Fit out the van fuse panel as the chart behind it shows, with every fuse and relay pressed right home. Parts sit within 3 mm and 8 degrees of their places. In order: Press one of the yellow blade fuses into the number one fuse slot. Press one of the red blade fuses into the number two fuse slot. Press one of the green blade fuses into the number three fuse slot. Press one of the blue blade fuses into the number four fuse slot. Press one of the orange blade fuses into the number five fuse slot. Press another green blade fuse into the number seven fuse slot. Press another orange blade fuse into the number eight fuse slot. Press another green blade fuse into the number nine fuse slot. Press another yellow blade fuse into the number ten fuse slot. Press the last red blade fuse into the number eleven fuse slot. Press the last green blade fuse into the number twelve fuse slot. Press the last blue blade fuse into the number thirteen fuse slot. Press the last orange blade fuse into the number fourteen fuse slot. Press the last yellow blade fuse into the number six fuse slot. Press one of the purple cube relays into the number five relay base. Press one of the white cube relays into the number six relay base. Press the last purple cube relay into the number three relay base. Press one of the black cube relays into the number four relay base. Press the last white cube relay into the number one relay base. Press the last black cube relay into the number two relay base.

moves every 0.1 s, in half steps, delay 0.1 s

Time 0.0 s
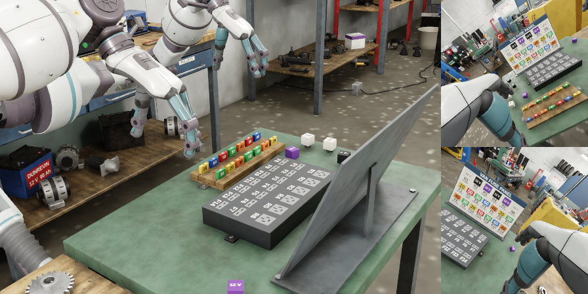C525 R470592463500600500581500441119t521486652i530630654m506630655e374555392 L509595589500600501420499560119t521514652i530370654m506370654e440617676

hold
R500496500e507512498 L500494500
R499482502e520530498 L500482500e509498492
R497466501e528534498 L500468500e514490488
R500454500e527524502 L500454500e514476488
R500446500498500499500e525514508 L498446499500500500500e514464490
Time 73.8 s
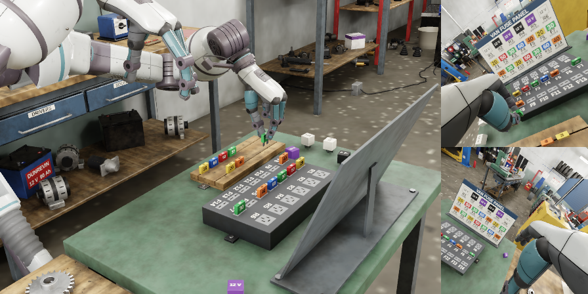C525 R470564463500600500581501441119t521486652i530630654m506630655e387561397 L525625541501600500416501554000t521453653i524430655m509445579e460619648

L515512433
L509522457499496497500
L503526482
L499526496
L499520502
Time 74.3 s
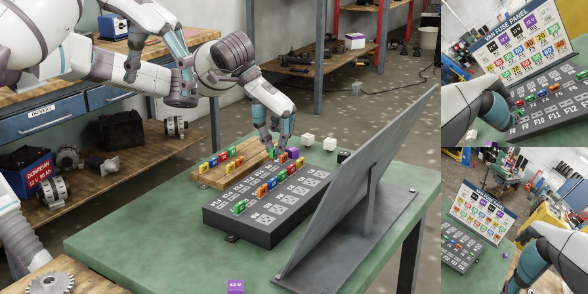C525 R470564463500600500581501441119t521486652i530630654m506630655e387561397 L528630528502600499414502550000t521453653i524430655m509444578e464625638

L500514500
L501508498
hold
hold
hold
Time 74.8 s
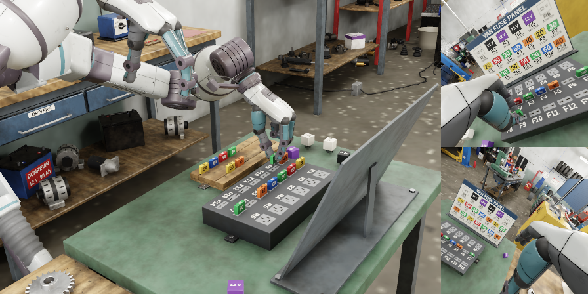C525 R470564463500600500581501441119t521486652i530630654m506630655e387561397 L528633528503600499414503550000t521453653i524430655m509444578e463626639

L500502500499504502500
L500506500497508501500
L502508501
L502508501
L504508499
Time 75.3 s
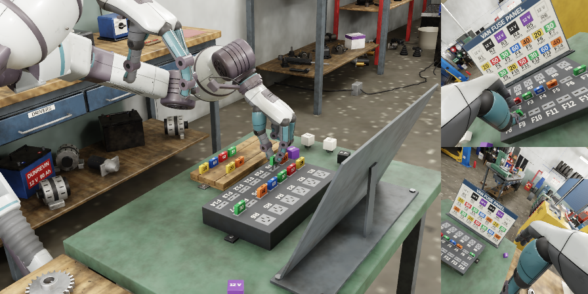C525 R470564463500600500581501441119t521486652i530630654m506630655e387561397 L529634528502600498415503553000t521453653i524430655m509444578e462626640

L503510499
L500510500t504485495
L497510501
L499510502
hold
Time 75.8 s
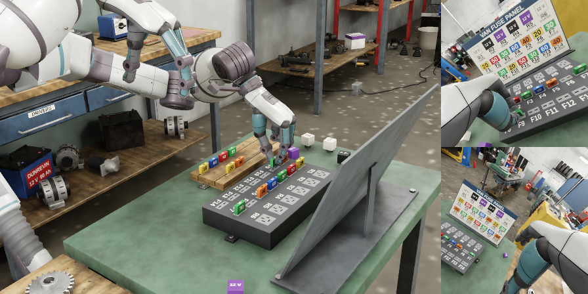C525 R470564463500600500581500441119t521486652i530630654m506630655e387561397 L529635528502600498415503553000t521453652i524430655m509444578e462627640

hold
hold
L500516500t505474490i505527488m500501501
L500524500t507460480i508540477m500501502
L500530500t508457477i509543474m500500501
L500532500
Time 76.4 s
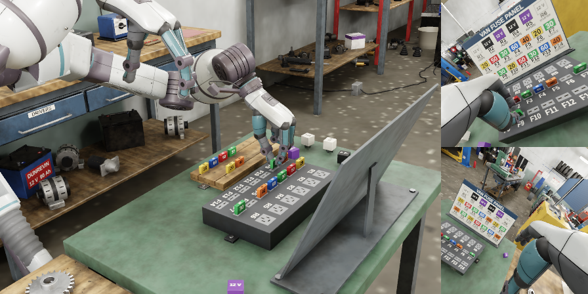C525 R470564463500600500581500441119t521486652i530630654m506630655e387561397 L529636528503600497415504553000t521452652i525430655m509445580e461627640

L500538500t507458477m500500499
L502544501m500500499
L503538499
L503536499
L503524499
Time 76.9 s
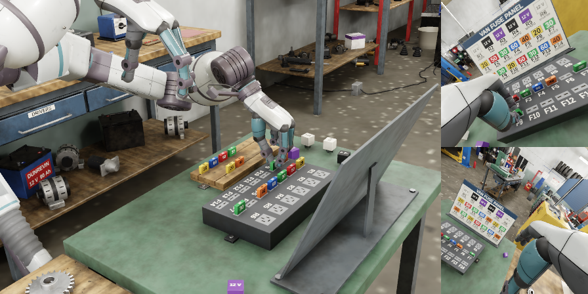C525 R469564463500600500581500441119t521486652i530630654m506630655e387561397 L528638528504600497415505553000t521451652i525430655m509444579e460628641

L503512499
L503504499
L502498501
L502498501
hold
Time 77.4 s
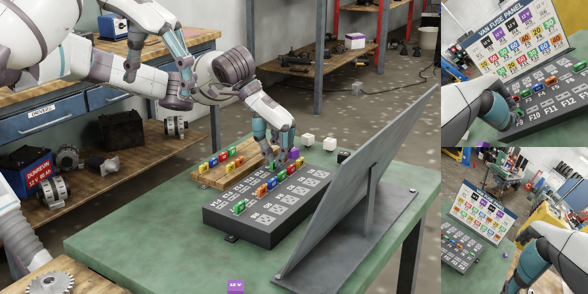C525 R470564463500600500581501441119t521486652i530630654m506630655e387561397 L529637528502600498415503553000t521452652i525431655m509444579e461628640

hold
Lt503477491i504524490
Lt500501500i500501500
Li500499500
L502496501
L500480500t500499499i500499499
L495462503t500500499
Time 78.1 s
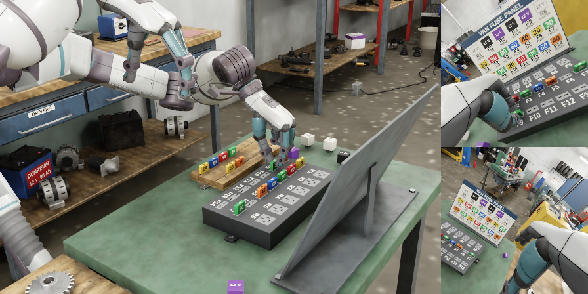C525 R470564463500600500581501441119t521486652i530630654m506630655e387561397 L529637528502600498415503553000t521455653i525428655m509444579e462627640

L474458511502504501500t500504500i499496500m500500501
L445468521504506501500t500507501i499494501m500499504
L421486532503508503500m500500506
L406500540503510503500m500501510
L403518541503510503500
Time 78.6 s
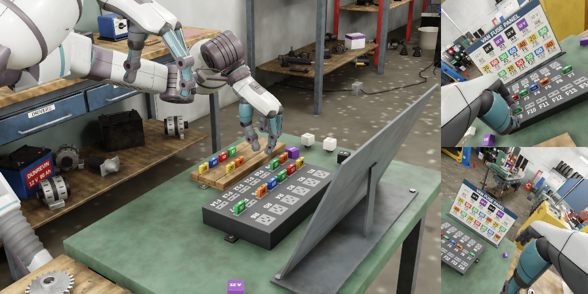C525 R470564463500600500581501441119t521486652i530630654m506630655e387561397 L516629533502600500418502557006t521460653i524423655m509444584e457621650

L416532534503510503500m499499504
L447544521503508503500m499500503
L478550510
L495546503501502503500
L500536500m500501502
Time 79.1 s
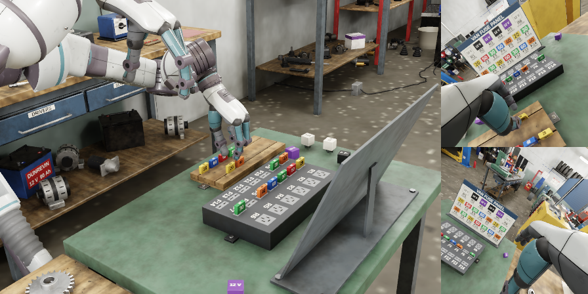C525 R470564463500600500581501441119t521486652i530630654m506630655e387561397 L501639539500600502422499563007t521461653i524423655m508445591e447623658

L500524500
L498516499
hold
hold
hold
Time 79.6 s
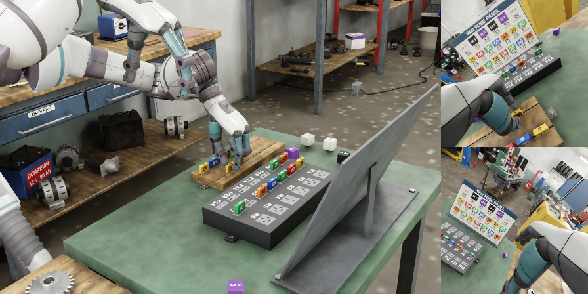C525 R470564463500600500581501441119t521486652i530630654m506630655e387561397 L501643539500600502422499563006t521461653i524423655m508446593e446624659

Lt500498500i500504500
Lt500496500i500506500
hold
Lt501496501i501506500
Lt501497500i501506500
Lt500496500i501506500
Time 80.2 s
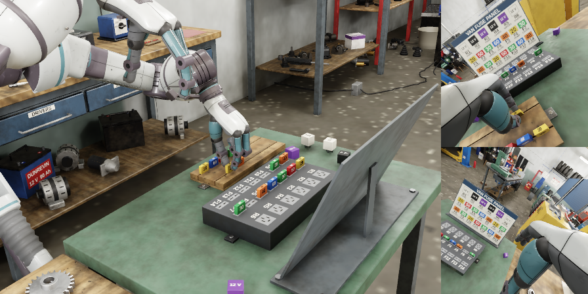C525 R470564463500600500581501441119t521486652i530630654m506630655e387561397 L501643539500600502422499563000t521457654i524430656m508446593e446624658

L500502500t500497499i501505498
Lt501490497i502510496m500500497
Lt502484494i503516493m500501496
Lt502484494i503517493
L498490499t501484495m501500496
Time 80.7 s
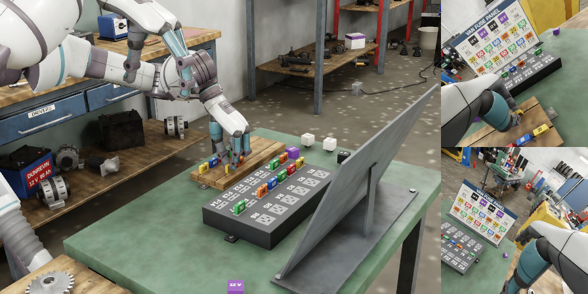C525 R470564463500600500581501441119t521486652i530630654m506630655e387561397 L501643539500600502422499563000t522455653i525431655m508447590e446624658

L498470499t501485495i502518493m501500496
L503446499498498499500m500500496e520484490
L506426494498494499500t502485495m500500496
L519430481498492499500e550456480
L535450467498492499500m500500496e555466465
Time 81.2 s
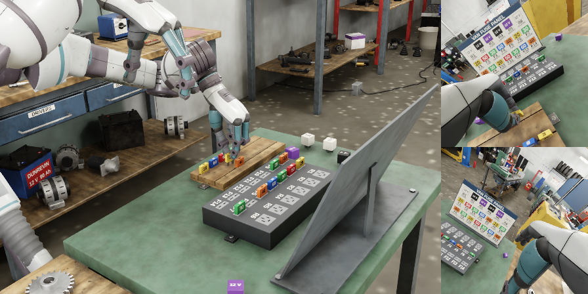C525 R470564463500600500581500441119t521486652i530630654m506630655e387561397 L502631538501600501420500560000t520454652i524431655m509446584e453618656

L549470457498492499500e550520434
L559482447498492499500m500499497e545554409
L566494437498490499500e548550402
L563504440499490497500
L546518454499492497500t504485496i503517494m500499499
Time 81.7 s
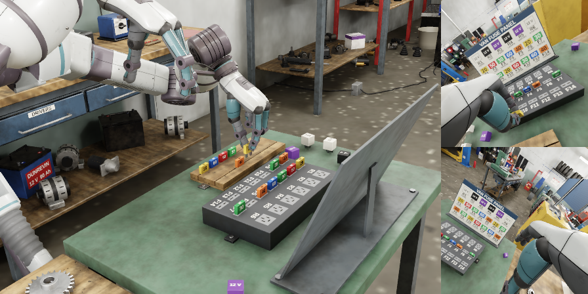C525 R470564463500600500581500441119t521486652i530630654m506630655e387561397 L517625525501600499415501553000t520454652i524431655m509445580e466626635

L527524475
L511528491499498497500
L503526499
L499522502
L500512500
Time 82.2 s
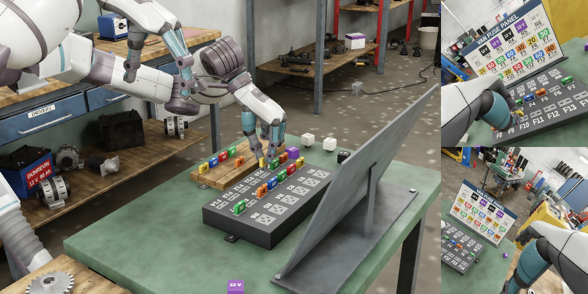C525 R470564463500600500581500441119t521486652i530630654m506630655e387561397 L522631520502600499414502551000t520454653i525431655m509445579e466629632

L500504500
hold
hold
hold
L501504498501498503500
L501508496503498503500
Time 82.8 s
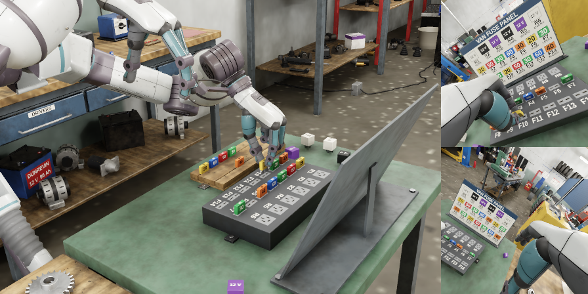C525 R470564463500600500581501441119t521486652i530630654m506630655e387561397 L522632520501600499414502551000t520454653i525431655m509445579e465629632

L503510497503498503500
L504508499
L504508501t505485495
L504508501
L500510500
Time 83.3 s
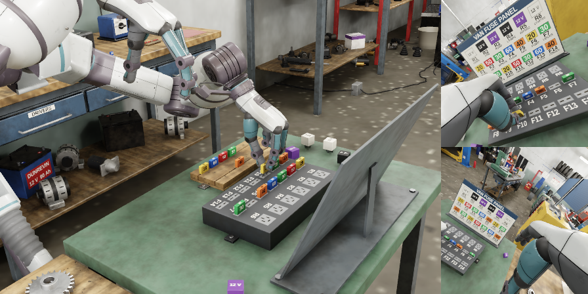C525 R470564463500600500581500441119t521486652i530630654m506630655e387561397 L523634520500600500413500550000t521454653i525431655m509445579e466630631

L498512499
hold
hold
hold
L500516500t506474490i505529487m500500501
L500524500t508460480i509542476
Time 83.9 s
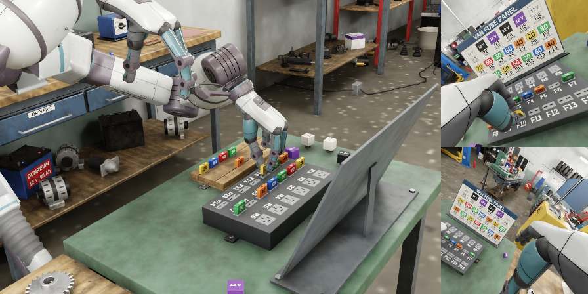C525 R470564463500600500581500441119t521486652i530630654m506630655e387561397 L522635520500600500413500550000t521454653i525431655m509445579e465630631

L500528500t509457477i510545473
L500532500t509457477i510546472m500500499
L500538500t507457477i510546472
L502544501
L502538501
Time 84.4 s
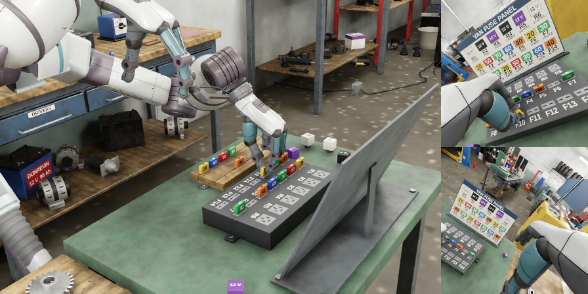C525 R469564463500600500581500441119t521486652i530630654m506630655e387561397 L522637520501600500413501550000t520452652i524431655m509445579e464631632

hold
L502526501
L502514501
L503506499
L502500501
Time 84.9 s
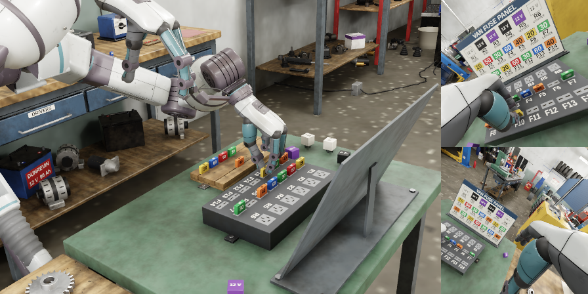C525 R470564463500600500581500441119t521486652i530630654m506630655e387561397 L522637520501600500413501550000t520452652i525431655m509445579e464631632

L502498501
hold
hold
L502500501t504477491i505525489
Lt499500500i500501500
Lt500501500i500499500
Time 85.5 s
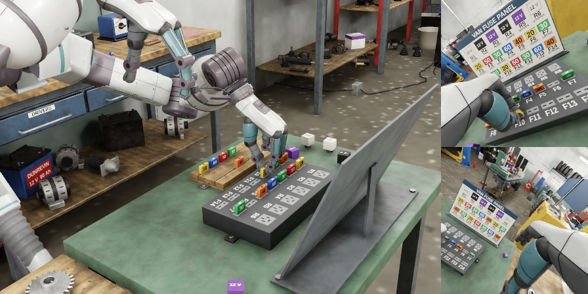C525 R470564463500600500581500441119t521486652i530630654m506630655e387561397 L522637520500600500413500550000t520453652i524431655m509445579e465631631

L502498501
L499484502t500499499i500499499
L499466504t500500499
L488458517500502500500t500503499i499495499m500500501
L474464536500506500500t501507501i499492500m500500502
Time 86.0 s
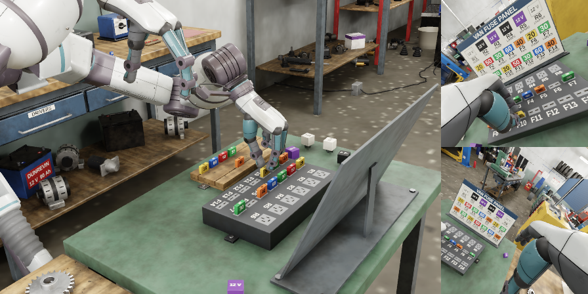C525 R470564463500600500581501441119t521486652i530630654m506630655e387561397 L522632521500600500413500550000t520455652i524429655m509445579e466628632

L459482556500508500500t501506501m500501509
L451496570500508500500m500501506
L448504574501508503500i500499500m500503506e445476588
L448502572501508503500i500501500m500502505e436520557
L448504572502508501500e425570525
